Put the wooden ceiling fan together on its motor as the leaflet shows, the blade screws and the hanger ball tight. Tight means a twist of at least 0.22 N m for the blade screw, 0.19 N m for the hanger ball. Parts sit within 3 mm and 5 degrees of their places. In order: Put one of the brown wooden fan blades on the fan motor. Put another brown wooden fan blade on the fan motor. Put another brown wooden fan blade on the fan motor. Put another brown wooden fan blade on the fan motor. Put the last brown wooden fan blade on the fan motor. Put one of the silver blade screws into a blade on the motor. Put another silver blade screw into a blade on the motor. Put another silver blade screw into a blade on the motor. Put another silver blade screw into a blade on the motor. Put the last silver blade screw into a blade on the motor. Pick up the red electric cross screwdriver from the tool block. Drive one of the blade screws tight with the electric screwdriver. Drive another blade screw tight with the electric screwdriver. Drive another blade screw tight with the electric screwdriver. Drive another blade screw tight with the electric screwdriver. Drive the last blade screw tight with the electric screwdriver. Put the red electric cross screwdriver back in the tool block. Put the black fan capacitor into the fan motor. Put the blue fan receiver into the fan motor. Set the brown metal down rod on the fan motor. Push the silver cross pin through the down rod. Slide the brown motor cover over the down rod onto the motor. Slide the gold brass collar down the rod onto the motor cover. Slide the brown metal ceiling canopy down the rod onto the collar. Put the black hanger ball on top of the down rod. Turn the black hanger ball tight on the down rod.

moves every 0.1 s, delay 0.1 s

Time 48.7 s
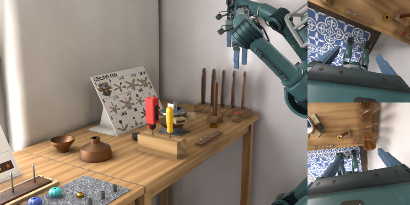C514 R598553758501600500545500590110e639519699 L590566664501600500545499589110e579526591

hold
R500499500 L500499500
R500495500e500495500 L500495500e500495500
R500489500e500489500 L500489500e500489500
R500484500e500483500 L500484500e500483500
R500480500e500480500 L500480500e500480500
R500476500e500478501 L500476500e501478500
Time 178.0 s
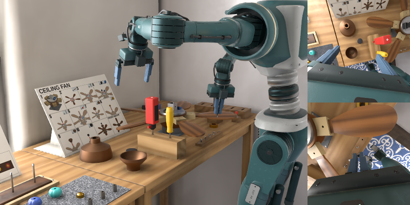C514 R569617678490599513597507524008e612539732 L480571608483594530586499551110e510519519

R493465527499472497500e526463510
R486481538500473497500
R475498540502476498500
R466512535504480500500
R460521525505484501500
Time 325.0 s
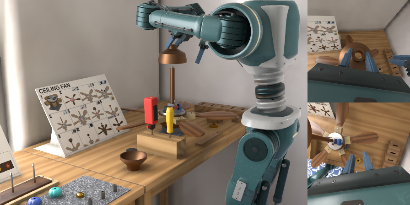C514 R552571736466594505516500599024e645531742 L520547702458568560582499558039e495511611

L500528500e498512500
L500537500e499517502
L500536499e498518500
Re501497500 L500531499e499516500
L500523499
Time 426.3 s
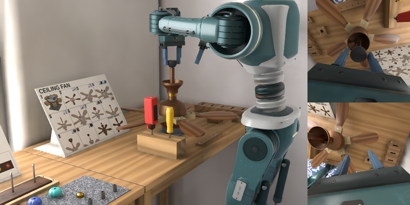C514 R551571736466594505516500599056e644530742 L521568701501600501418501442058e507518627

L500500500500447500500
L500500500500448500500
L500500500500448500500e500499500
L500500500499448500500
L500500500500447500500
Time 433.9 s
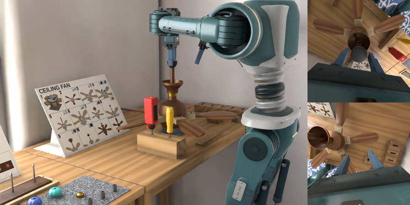C514 R551571736466594505516500599056e644530742 L521568701501600501485501401058e507518627

L500500500499447500500
L500499500499447500500
L500500500500447500500
L500500500500447501500e500496499
L500500500500447500500
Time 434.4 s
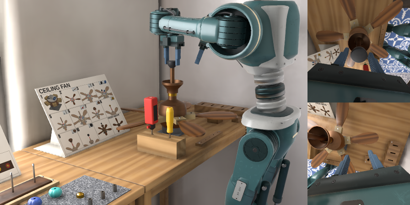C514 R551571736466594505516500599056e644530742 L521568701501600500574499433058e507517627

L500500500500447500500
L500500500500447500500
L500500500500447500500e500497500
L500500500500448500500
L500500500500447500500
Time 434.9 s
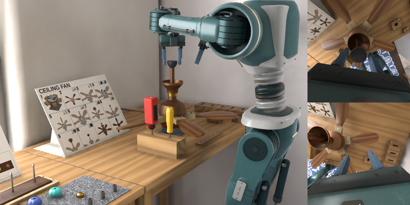C514 R551571736466594505516500599056e644530742 L521568701501600500597499524058e507516627

L500500500500447500500
L500500500500447500500e500498500
L500500500500447500500
L500500500500447500500
L500500499500448500500e500495500
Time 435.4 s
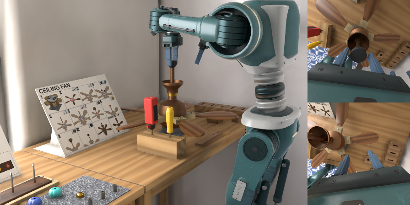C514 R551571736466594505516500599056e644530742 L521568701501600501534499594058e507516627

L500500500500447500500
L500500500500447500500
L500500500500447500500
L500500500500459500500
L500500500500480500500
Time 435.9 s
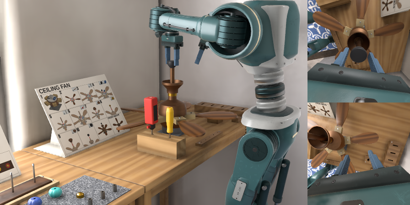C514 R551571736466594505516500599056e644530742 L521568701501600501443500582058e507515627

hold
hold
L500500500500500500460
L500500500500500500460
L500500500500500500460
L500500500500500500460
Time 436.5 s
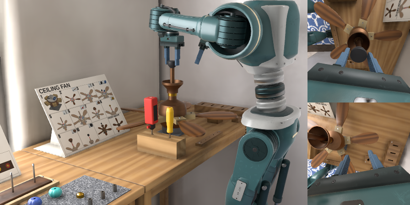C514 R551571736466594505516500599056e644530742 L521568701501600501434500575049e507515627

L500500500500500500490
L500500500500500500490
L500500500500504500490
L500500500500522500500e501496501
L500500500500542500500
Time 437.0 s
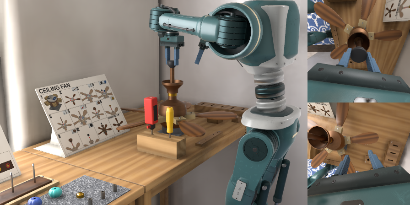C514 R551571736466594505516500599056e644530742 L521568701501600501436500577044e507515627

L500500500500551500500
L500500500500552500500
L500500500500553500500
L500500500500553500500e500500500
L500500500500553500500
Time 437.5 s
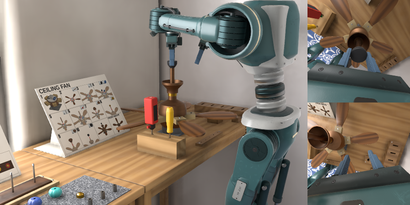C514 R551571736466594505516500599056e644530742 L521568701501600501518499598044e507516627

L500500500500553500500
L500500500500553500500
L500500500500554500500e500498499
L500500500500554500500
L500500500500553500500
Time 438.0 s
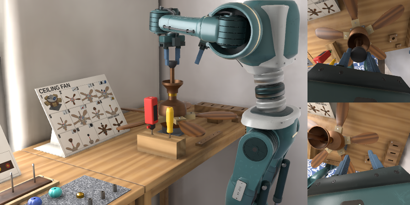C514 R551571736466594505516500599056e644530742 L521568701501600500592499540044e507516627

L500500500500553500500
L500500500500553500500
L500500500500553500500e500500500
L500500500500553500500
L500500500500553500500
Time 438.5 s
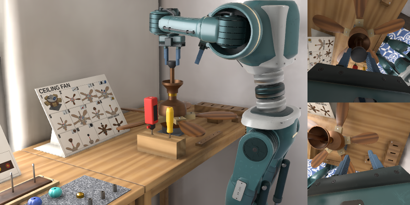C514 R551571736466594505516500599056e644530742 L521568701501600501584499446044e507517627

L500500500500553500500e500501500
L500500500500553500500
L500500500500553500500
L500500500500553500500e500499499
L500500500500554500500
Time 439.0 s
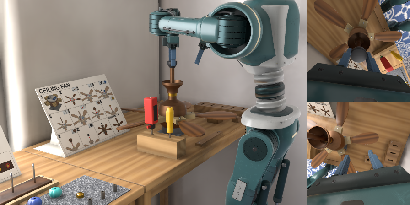C514 R551571736466594505516500599056e644530742 L521568701501600501502501400044e507518627

L500500500500554500500
L500500500500553500500
L500500500500553500500e500499500
L500500500500550500500
L500500500500531500500
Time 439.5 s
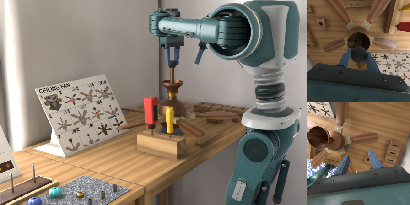C514 R551571736466594505516500599056e644530742 L521568701501600501418501443044e507518627

L500500500500512500500
hold
hold
L500500500500500500514
hold
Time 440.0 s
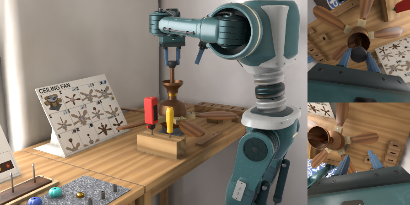C514 R551571736466594505516500599056e644530742 L521568701501600501405501468044e507518627

hold
hold
L500500500500496500500
L500500500500478500500
L500500500499459500500
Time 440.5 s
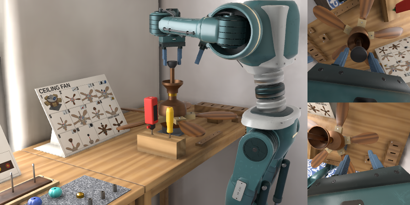C514 R551571736466594505516500599056e644530742 L521568701501600501406501466058e507518627

L500500500499450500500e501497500
L500500500500447500500
L500499500500447501500
L500500500500447500500e500498500
L500500500500447500500
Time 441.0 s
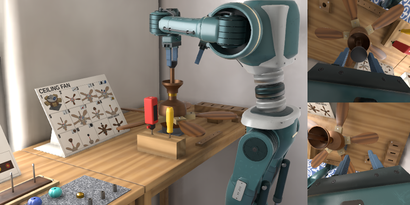C514 R551571736466594505516500599056e644530742 L521568701501600500466501406058e507518627

L500500500500447500500
L500500500500448500500
L500500500500447500500e500497500
L500500500500447500500
L500500500500447501500
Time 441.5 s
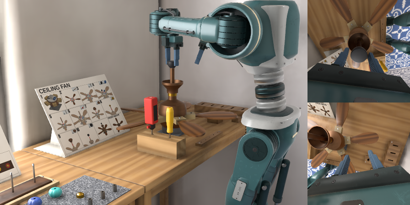C514 R551571736466594505516500599056e644530742 L521568701501600501559500419058e507517627

L500500500499448500500
L500500500500447500500e500497499
L500500500500447500500
L500500499500447500500
L500500500500447500500
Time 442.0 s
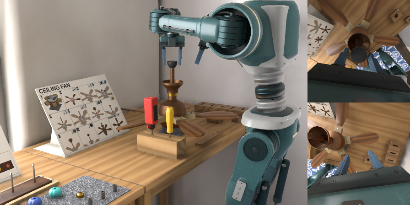C514 R551571736466594505516500599056e644530742 L521568701501600501600499505058e507516627

L500500500500448500500e500498500
L500500500500448500500
L500500500500447500500e500496499
L500500500500447500500
L500499500500447500500
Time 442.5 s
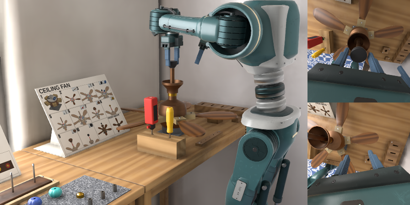C514 R551571736466594505516500599056e644530742 L521569701501600500552499585058e507516627

L500500500500447500500
L500500500500447500500e500496499
L500500500500446500500
L500500500500451500500
L500500500500469500500
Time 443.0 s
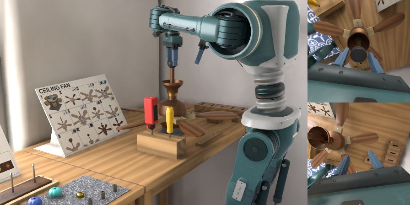C514 R551571736466594505516500599056e644530742 L521568701501600500458500591058e507514627

L500500500500488500500
hold
L500500500
L500500500500500500460
L500500500500500500460
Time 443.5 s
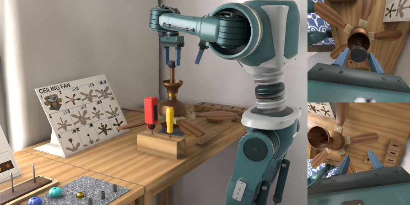C514 R551571736466594505516500599056e644530742 L521568701501600500434501576058e507515627

L500500500500500500460
L500500500500501500460
L500500500500500500490
L500500500500500500490
L500500500500504500490
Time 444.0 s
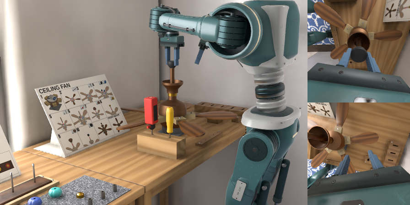C514 R551571736466594505516500599056e644530742 L521568701501600500434501575044e507515627

L500500500500522500500
L500500500500541500500e500498499
L500500500500551500500
L500500500500553500500
L500500500500553500500
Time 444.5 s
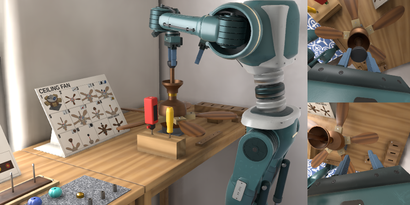C514 R551571736466594505516500599056e644530742 L521568701501600500489500599044e507515627

L500500500500553500500
L500500500500553500500e500500500
L500500500500553500500
L500500500500553500500
L500500500500553500500e500500500
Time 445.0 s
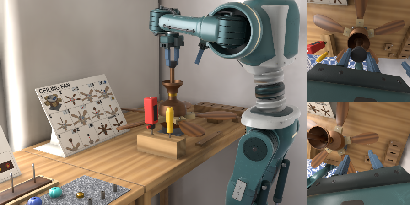C514 R551571736466594505516500599056e644530742 L521568701501600500576499565044e507516627

L500500500500553499500
L500500500500553499500
L500500500500553500500
L500500500500553500500e500498499
L500500500500553500500
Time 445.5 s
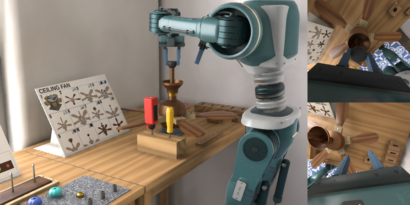C514 R551571736466594505516500599056e644530742 L521569701501600501596499473044e507517627

L500500500500553500500
L500500500500553500500
L500500500500553500500
L500500500500554500500e500499500
L500500500499554500500
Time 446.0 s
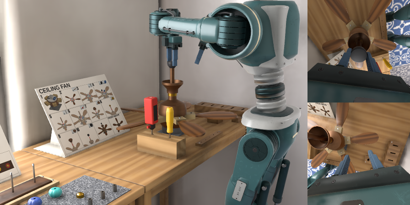C514 R551571736466594505516500599056e644530742 L521569701501600501531501405044e506518627

L500500500499553500500
L500500500500553500500
L500500499500553500500e500499501
L500500499500553500500
L500500500500554500500
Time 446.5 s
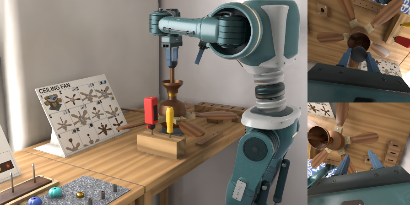C514 R551571736466594505516500599056e644530742 L521569701501600501438501421044e507518627

L500500500499550500500
L500500500499533500500
L501500500500516500490
L501500500500506500490
L500500500500504500490
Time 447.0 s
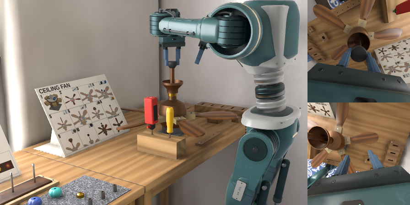C514 R551571736466594505516500599056e644530742 L521569701501600500406501465044e507519627

hold
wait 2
L501500499500492500500e499495498
L501500499500482500500
L500500500500486500500
L500500500500494500500
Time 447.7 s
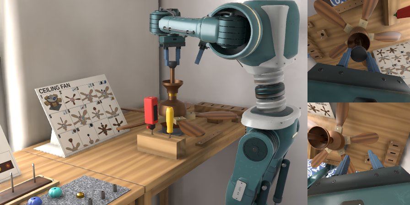C514 R551571736466594505516500599056e644530742 L521569701501600500411501454044e507518627

L500500500
hold
L499500500500499500514
hold
L500500500500500500500
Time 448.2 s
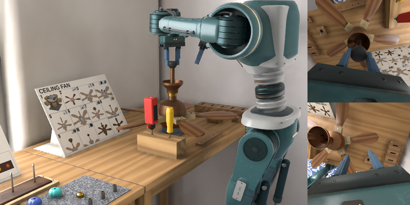C514 R551571736466594505516500599056e644530742 L521569701501600500414501449048e507518627

hold
L500498500
L500485500
L500471498
L500467488
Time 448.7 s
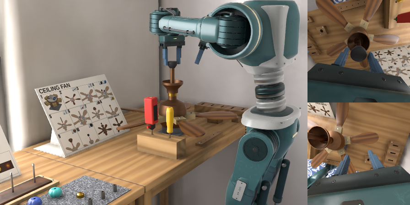C514 R551571736466594505516500599056e644530742 L521566701501600500414501449058e507517627

L499472476
L497482464
L496491455e472497464
L497496454e474498462
L498497459e479499465
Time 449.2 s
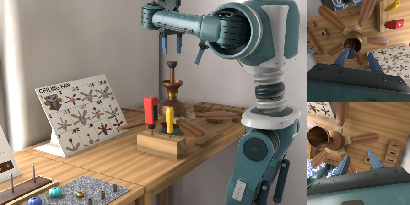C514 R551571736466594505516500599056e644530742 L520554687501600501414501449058e498511615

L499497467
L499498476
L499500487
L500500495
hold
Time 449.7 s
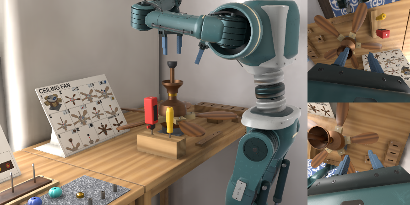C514 R551571736466594505516500599056e644530742 L520553671501600501414501449058e491511602

hold
hold
hold
hold
hold
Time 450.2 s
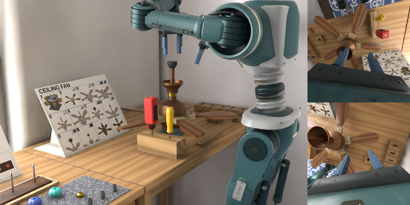C514 R551571736466594505516500599056e644530742 L520552671501600500414501449058e491511602

hold
hold
hold
hold
hold
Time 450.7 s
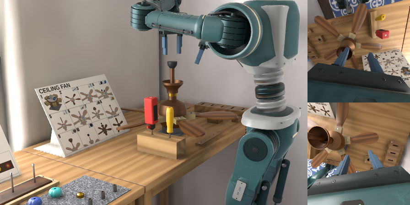C514 R551571736466594505516500599056e644530742 L520552671501600500414501449058e491511602

done
